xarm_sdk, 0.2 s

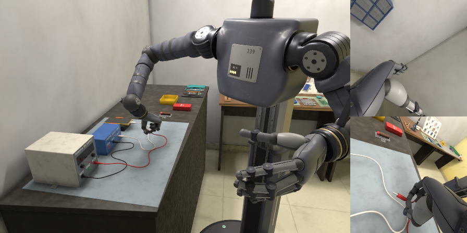R 264 -399 60, 0 -4 -100, -100 -6 0, 0, tips 18 39 106, 19 51 108, 7 45 63, -10 42 57, -22 41 52. L 488 306 379, 60 -80 -5, -78 -60 16, 96, tips 15 12 123, 21 -106 124, 4 -106 125, -13 -107 122, -28 -104 102. Base. Camera 792 524 603, -54 -74 -39, -80 60 -2
right.set_servo_cartesian([264.4, -398.6, 59.5, -180.0, -2.5, -86.3])
right.set_gripper_position(0)
right.move_thumb(17.5, 38.7, 106.3)
right.move_index(19.1, 51.3, 108.1)
right.move_middle(6.6, 45.1, 62.9)
right.move_ring(-10.3, 41.6, 56.9)
right.move_little(-21.7, 41.3, 51.6)
left.set_servo_cartesian([487.5, 306.2, 378.6, 107.0, -80.5, 20.3])
left.set_gripper_position(850)
left.move_thumb(15.0, 12.0, 123.1)
left.move_index(21.1, -105.6, 124.2)
left.move_middle(4.0, -106.2, 125.3)
left.move_ring(-12.6, -106.9, 121.5)
left.move_little(-28.1, -104.4, 102.2)
base.move(0.0, 0.0, 0.0)

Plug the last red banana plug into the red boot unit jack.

right.set_servo_cartesian([311.3, -385.8, 49.4, -179.8, -3.0, -70.8])
right.move_thumb(20.5, 58.6, 93.4)
right.move_index(23.1, 33.3, 94.1)
right.move_middle(6.5, 44.9, 64.0)
right.move_ring(-10.6, 42.8, 56.3)
right.move_little(-21.1, 40.5, 52.4)
left.set_servo_cartesian([487.7, 306.1, 378.5, 106.8, -80.5, 20.4])
base.move(0.1, 0.0, 0.0)
